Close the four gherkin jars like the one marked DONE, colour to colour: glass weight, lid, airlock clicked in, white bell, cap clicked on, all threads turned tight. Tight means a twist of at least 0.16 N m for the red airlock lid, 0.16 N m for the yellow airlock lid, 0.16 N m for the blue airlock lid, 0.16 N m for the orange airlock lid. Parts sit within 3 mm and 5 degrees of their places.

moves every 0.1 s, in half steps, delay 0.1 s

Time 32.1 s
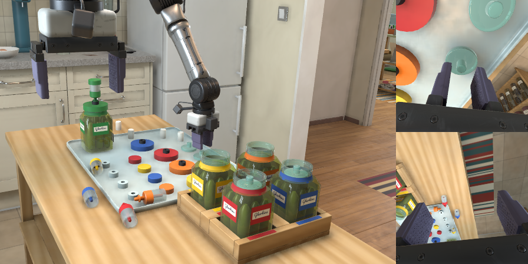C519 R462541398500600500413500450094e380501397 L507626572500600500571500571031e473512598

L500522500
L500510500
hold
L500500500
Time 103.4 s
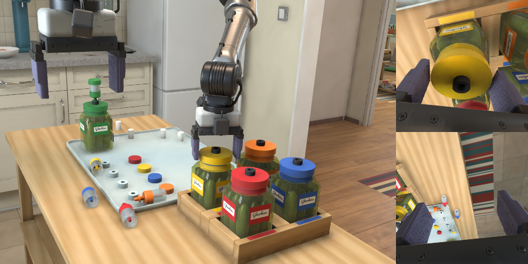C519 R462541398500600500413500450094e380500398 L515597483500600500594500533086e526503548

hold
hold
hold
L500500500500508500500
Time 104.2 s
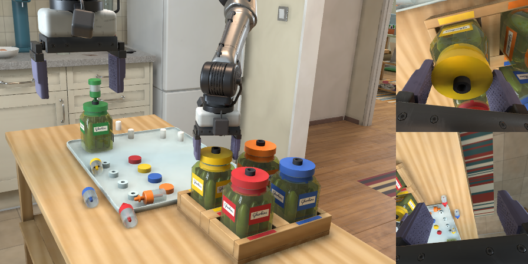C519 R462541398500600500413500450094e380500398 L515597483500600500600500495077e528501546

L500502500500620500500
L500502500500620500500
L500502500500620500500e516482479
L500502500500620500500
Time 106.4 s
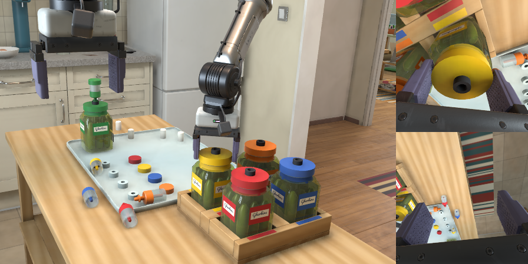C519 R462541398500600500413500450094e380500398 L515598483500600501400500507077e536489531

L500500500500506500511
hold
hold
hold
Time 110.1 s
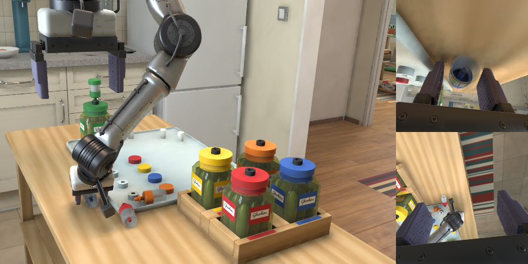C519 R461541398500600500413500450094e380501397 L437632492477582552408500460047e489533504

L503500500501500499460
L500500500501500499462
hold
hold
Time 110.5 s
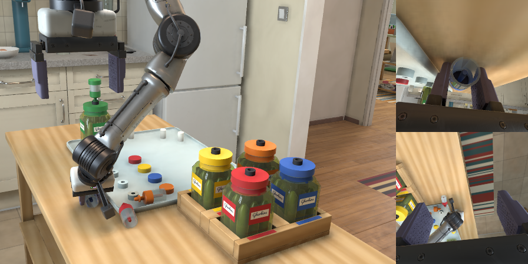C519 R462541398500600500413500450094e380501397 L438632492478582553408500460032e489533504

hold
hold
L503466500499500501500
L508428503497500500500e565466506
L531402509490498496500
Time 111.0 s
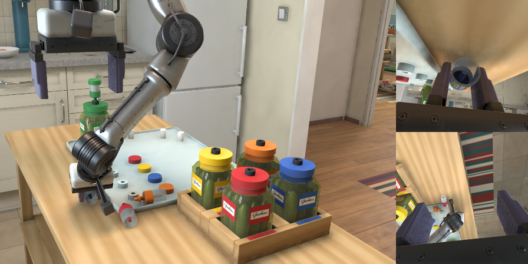C519 R461541398500600500413500450094e380501397 L438625492477583552408500460032e495530505

L549394516483498491500
L573398523473498487500
L592408521465498484500
L605420517459496482500
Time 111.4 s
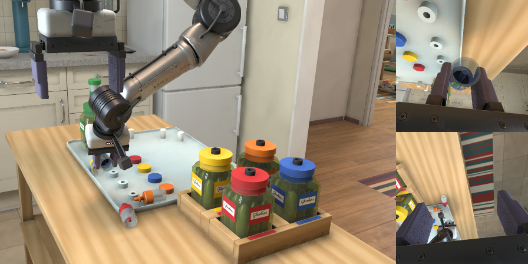C519 R462541398500600500413500450094e380501397 L452604496484592535409500459032e517516516

L612428516458496480500
L617436510459496482500
L623442505460496480500
L627448498459496479500
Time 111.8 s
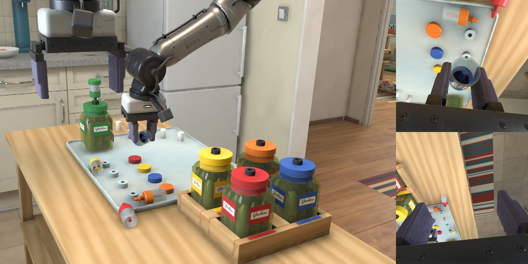C519 R462541398500600500413500450094e380501397 L480589498499600502410500456032e532498535

L629452493459498479500
L630458486460498480500
L630460481460496480500
L630464475459496479500
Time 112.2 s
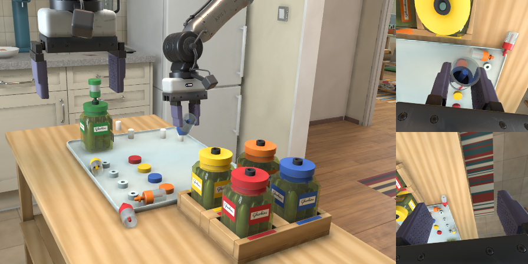C519 R462541398500600500413500450094e380501397 L507580494514595474411500454032e536482553

L630468469459498479500
L632472462459498479500
L630474455459496479500
L626478448459496476500
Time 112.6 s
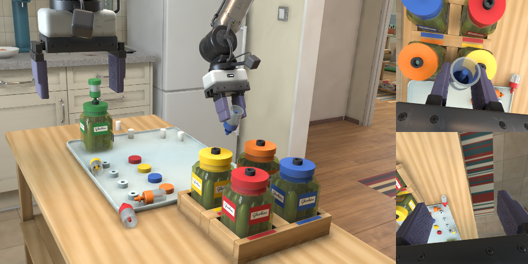C519 R462541398500600500413500450094e380501397 L534574486528580448412500452032e536474560

L625484441459496476500
L616496435462496479500
L605508435466496483500
L572524451477498489500
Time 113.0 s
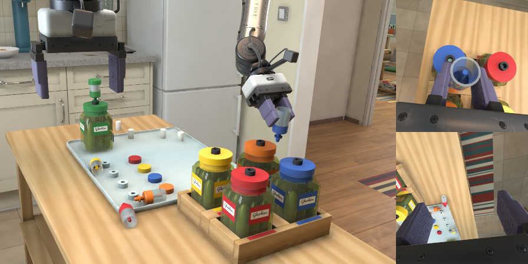C519 R462541398500600500413500450094e380501397 L558574473539560430413500451032e535481558

L537534472489498494500e492544472
L511526489e496524479
L501512496
hold
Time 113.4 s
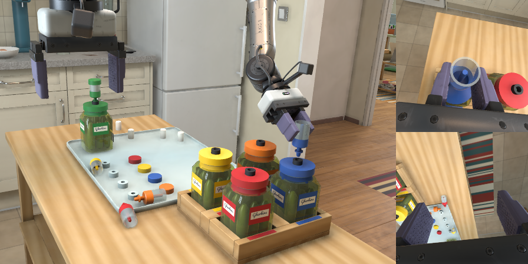C519 R462541398500600500413500450094e380500398 L561578471541557429413500450032e534487554

hold
hold
hold
L500508500499500499500
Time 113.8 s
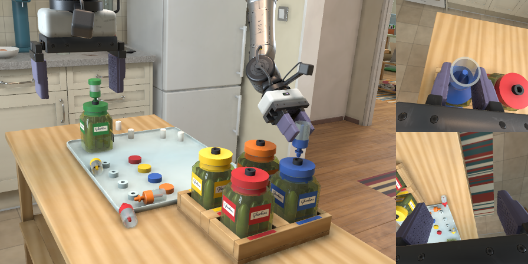C519 R462541398500600500413500450094e380500398 L560578471541557429413500450032e534487554

L499516501
L499516501
L501510501
hold
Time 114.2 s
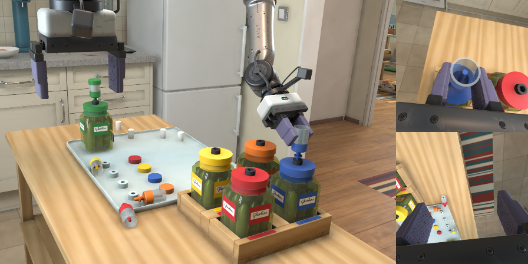C519 R462541398500600500413500450094e380500398 L560581471541557429413500450032e533489553

hold
hold
L500510500
L500520500
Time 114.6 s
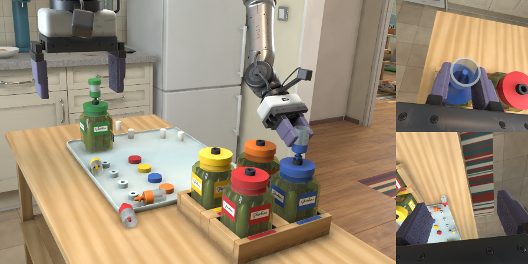C519 R462541398500600500413500450094e380500398 L560582471541557429413500450032e533490553

L497524500
L500526500
hold
hold
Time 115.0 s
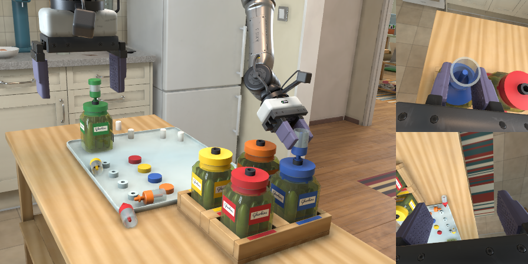C519 R462541398500600500413500450094e380500398 L560582471541556428413500450032e532491553

hold
hold
L500512500
L500500500
L500498500
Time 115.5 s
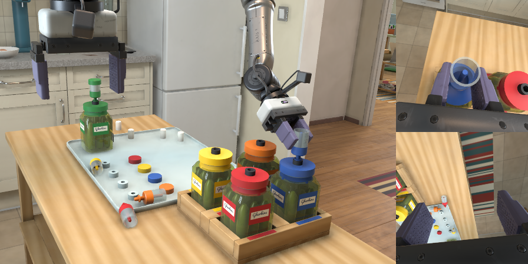C519 R461541398500600500413500450094e380501398 L560582471542556428413500450032e532491553

hold
hold
hold
L500500500500500500500
hold
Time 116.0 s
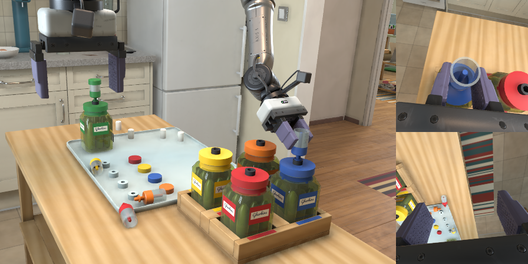C519 R462541398500600500413500450094e380500397 L560582471542556428413500450032e532491553

hold
hold
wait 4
L500500500500500500513
hold
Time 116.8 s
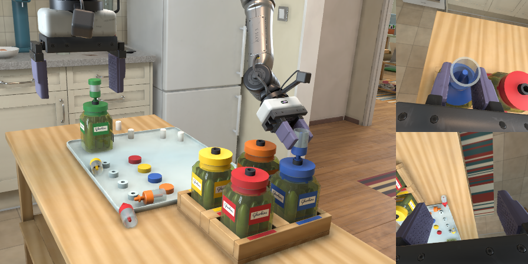C519 R461541398500600500413500450094e380500398 L560582471542555428413500450032e532491553

hold
hold
hold
hold
L500470500501500501500
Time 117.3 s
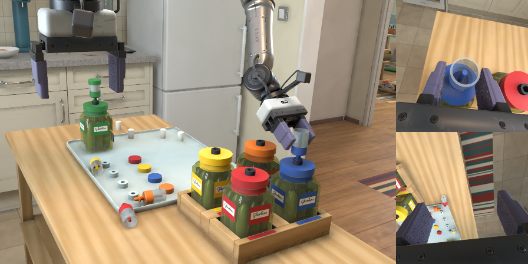C519 R462541398500600500413500450094e380500398 L560582471542556428413500450045e532491553

L499440501
L501432504501500501500
L493448513501500501493
L476476541506500503500
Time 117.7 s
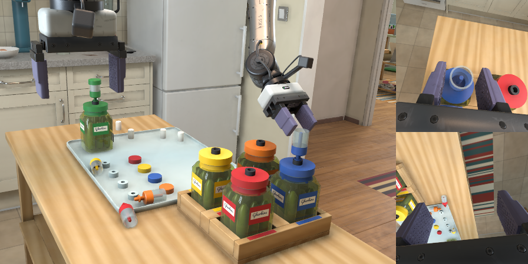C519 R462541398500600500413500450094e380500398 L560570473541557429413500450045e535481557

L462504575510498504500
L449526602514496509500
L442536614518494513500
L440538619521492513500
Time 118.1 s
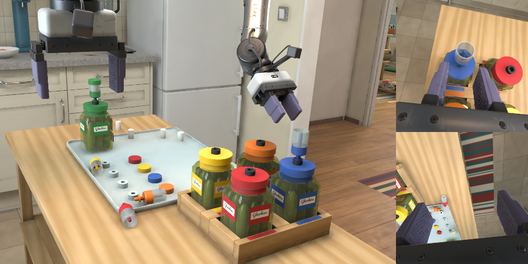C519 R461541398500600500413500450094e380500398 L550574492539566436415500448038e534475565

L440540619523492514500
L440542616521494516500
L442542617520494514500
L440542616520494514500
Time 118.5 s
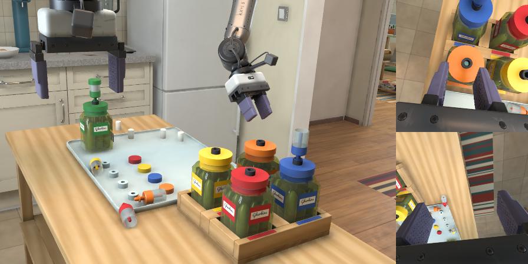C519 R462541398500600500413500450094e380500398 L539581513536577447417500444038e533471571

L439542617520494514500
L440542616520494514500
L442544617520494514500
L440546616520494514500e491520506
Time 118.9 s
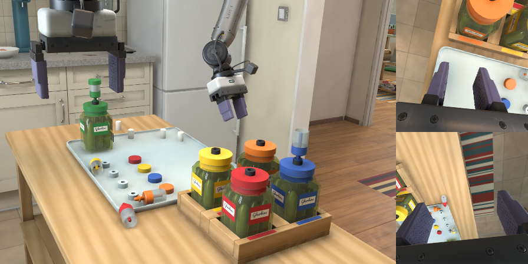C519 R462541398500600500413500450094e380500398 L525591541528588462420500440038e531472574

L440544616520492514500e490526504
L440544613518492516500e487532504
L440544616518494516500
L439546617518494516500
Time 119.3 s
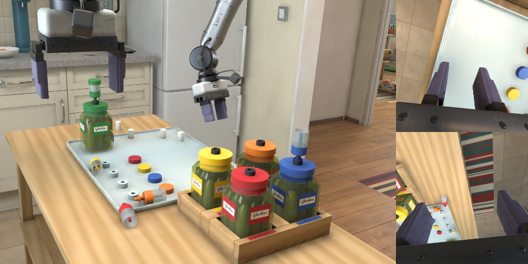C519 R462541398500600500413500450094e380500398 L514599562521594474423500436038e528479575

L439546617518494516500
L439546614520494517500
L439548614520494517500
L440550613520492517500
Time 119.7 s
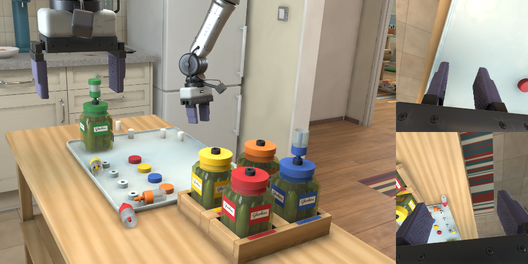C519 R462541398500600500413500450094e380500398 L499610590509599489426500432038e522489578

L442550612518492516500
L450548595514496511500e452560511
L462542572508498509500e453556507
L479526538
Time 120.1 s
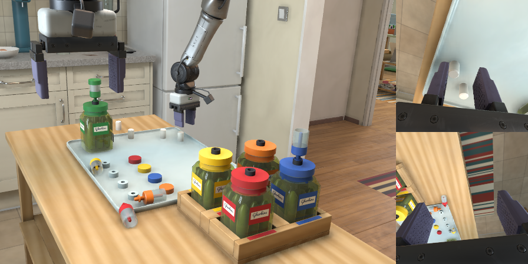C519 R461541398500600500413500450094e380500398 L490619608501600499429500430038e511501580

L494510514
L503502500501500499500
hold
hold
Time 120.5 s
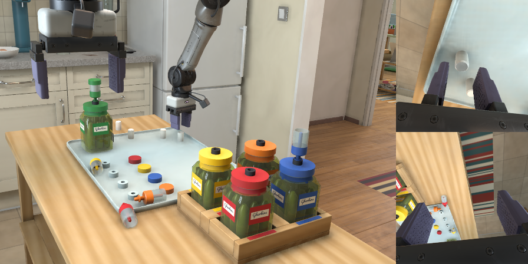C519 R462541398500600500413500450094e380500398 L488621611500600500429500429038e510503581

L503522500
L503540500500500500479
L500534497
L501514499
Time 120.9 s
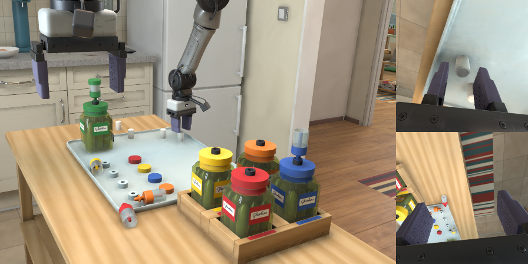C519 R461541398500600500413500450094e380500398 L488627611500600500429500430035e506507580

L504502501
hold
hold
hold
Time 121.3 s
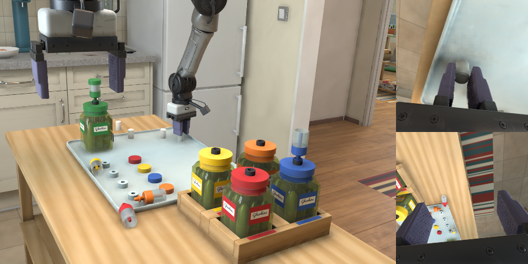C519 R462541398500600500413500450094e380500398 L488627611500600500429500430021e506508580

L500500500500500500496
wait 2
L503478494
L509456483
L527442453
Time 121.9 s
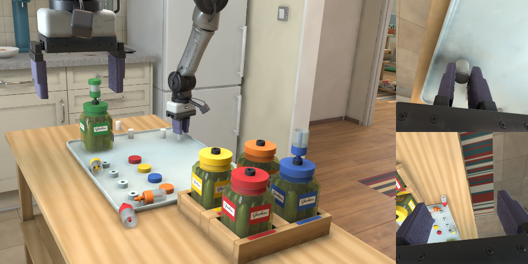C519 R462541398500600500413500450094e380500398 L490621609500600500429501430021e510503580

L543444421
L550446400
L554446395
L554446393
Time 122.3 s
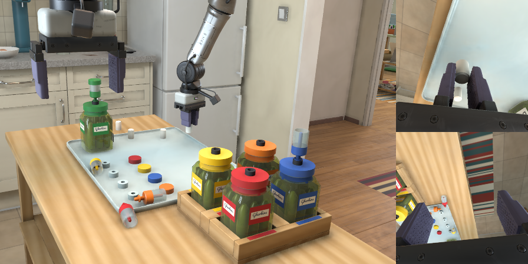C519 R462541398500600500413500450094e380500398 L499611591500600500429501429021e523488576

L555448391
L555450391
L555452391
L555452391
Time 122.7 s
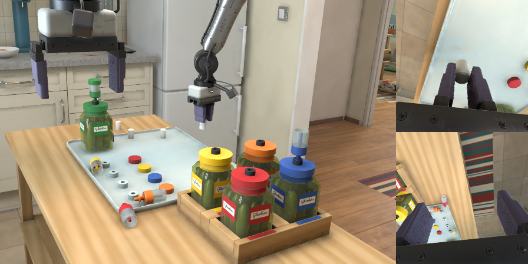C519 R462541398500600500413500450094e380500398 L512599566500600500429500429021e531475571

L557452390
L558452391
L557454390
L557454390
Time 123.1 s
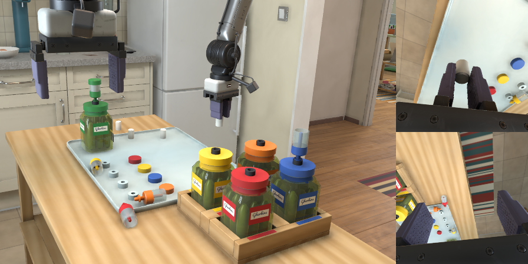C519 R462541398500600500413500450094e380500398 L522590546500600500429500429021e535466568

L557454390
L557454390
L557454390
L557456390
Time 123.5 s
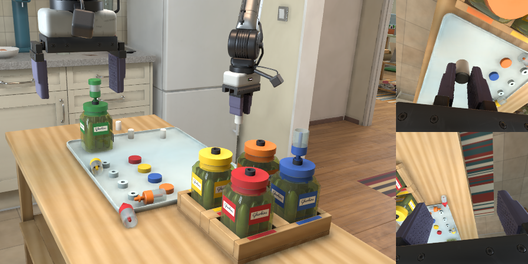C519 R461541398500600500413500450094e380500398 L536579520500600500429500429021e537464564

L557456390
L555458388
L555458388
L558460388e517504432
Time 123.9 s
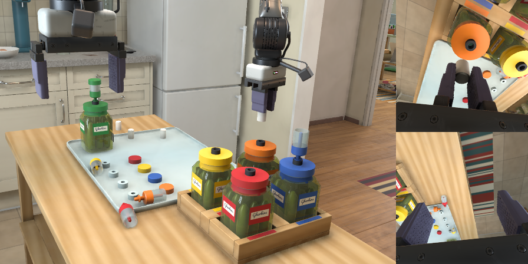C519 R462541398500600500413500450094e380500398 L546572499500600500429500430021e540465554

L558460388e516502428
L555464391e513504422
L550474403e509508424
L536494431e504510436
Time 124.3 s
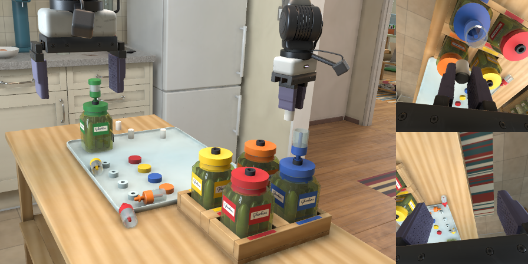C519 R462541398500600500413500450094e380500398 L557564477500600500429500430021e543466538

L520510460
L507514487
hold
hold
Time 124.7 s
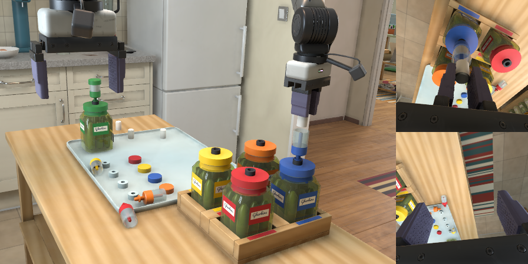C519 R462541398500600500413500450094e380500398 L560566472500600500429500429021e543468533

hold
L500514500
L500530500
L500538500
L500536500
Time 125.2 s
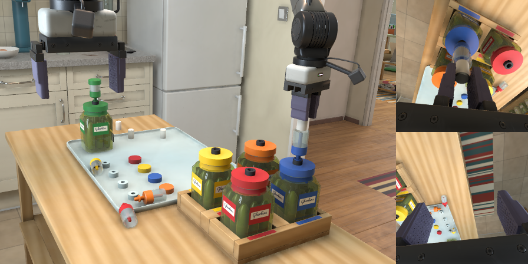C519 R461541398500600500413500450094e380500398 L560570472500600500429500430021e542471530

L500524500
L500512500500500500510
L501504501500500500508
hold
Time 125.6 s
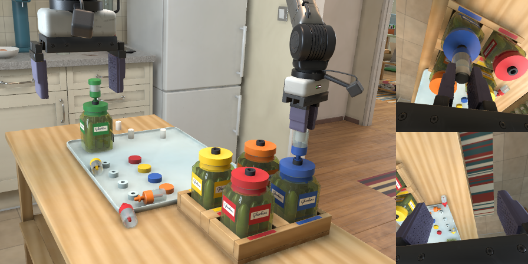C519 R462541398500600500413500450094e380500398 L560574472500600500429500429021e542473529

hold
hold
hold
hold
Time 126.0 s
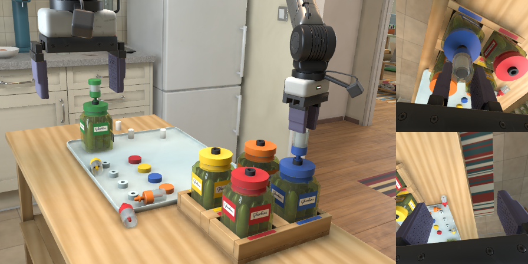C519 R462541398500600500413500450094e380500398 L560574472500600500429500429029e542473529

hold
L493486504
L482478510500500500527
L453490530
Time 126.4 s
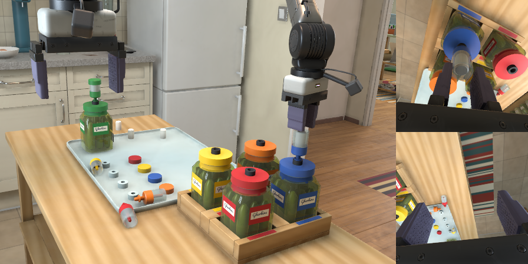C519 R462541398500600500413500450094e380500398 L559572473500600500429500429029e542471531

L425514549
L405530563
L398536565
L397538566e496506527
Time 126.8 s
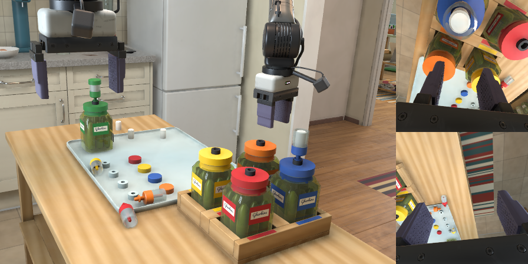C519 R462541398500600500413500450094e380500398 L538578486500600500429500429056e542471541

L397542566e494514520
L398544565
L398546565
L399548563
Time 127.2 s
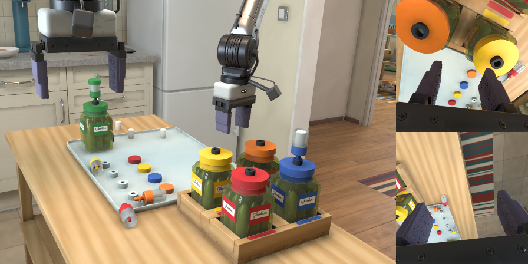C519 R461541398500600500413500450094e380500398 L516587500500600500429500429056e540475545

L401550562
L401554562
L404556562
L405560561
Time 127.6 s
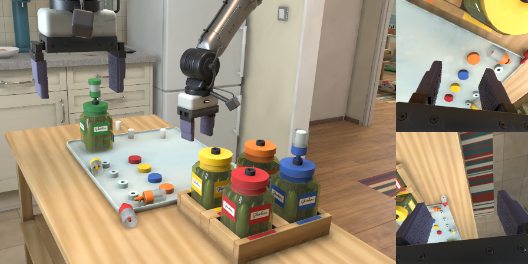C519 R462541398500600500413500450094e380500398 L496598513500600500429500429056e536487546

L408564561
L412574556
L421578551
L439578538
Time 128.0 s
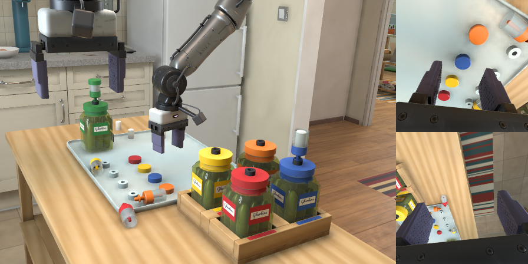C519 R462541398500600500413500450094e380500398 L480612523500600500429500429056e527503545

L462570524
L484544510
L496516504
hold
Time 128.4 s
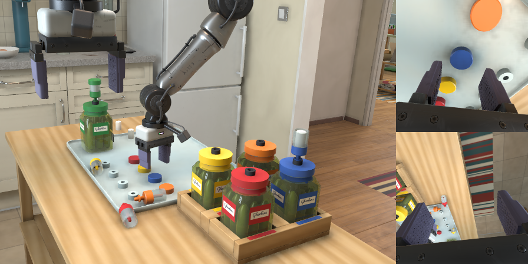C519 R461541398500600500413500450094e380500398 L475622526500600500429500430056e521511544

hold
L500522500
L500546500
L499554499
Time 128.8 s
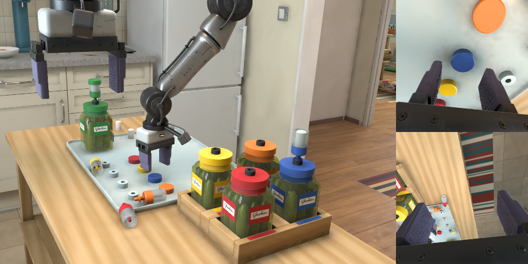C519 R462541398500600500413500450094e380500398 L475626527500600500429500430056e519514543

L500546497500500500460
L501530499500500500460
L500512500500500500460
L500502500500500500460
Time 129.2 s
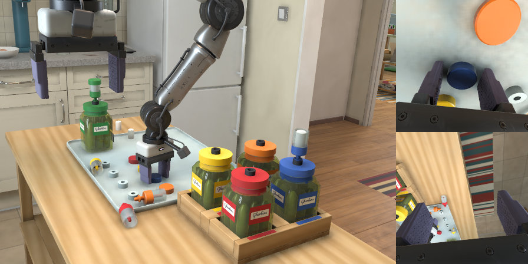C519 R461541398500600500413500450094e380500398 L475633526500600500429500430043e516518541

L501500501500500500460
L500500500500500500490
L500500500500500500490
L500500500500500500490
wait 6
L501464499
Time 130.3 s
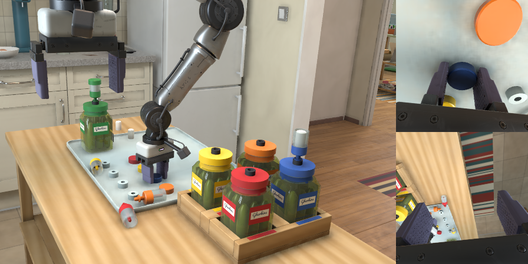C519 R462541398500600500413500450094e380500398 L475633526500600500429500429039e516518542

L509424494
L530394485499496499500e559428517
L545386472497494497500
L564390459496492496500
